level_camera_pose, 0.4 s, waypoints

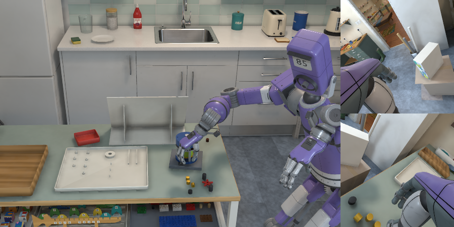R 100 1054 1545, 0 100 0, -95 0 -30, 31, tips 15 24 124, 24 70 126, 6 70 126, -10 40 66. L 413 772 1051, 0 100 0, 83 0 56, 96, tips 15 12 123, 21 -106 124, 4 -106 125, -13 -107 122. Base. Camera 1169, 1 47 88, 100 -2 0
R525763636500600500405500470031t500500500i500500500m500500500r500500500 L603693513500600500583500556096t500500500i500500500m500500500r500500500 B500500500

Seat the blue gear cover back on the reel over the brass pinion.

R525777636500600500401500483031t500501500i500499500m500498500
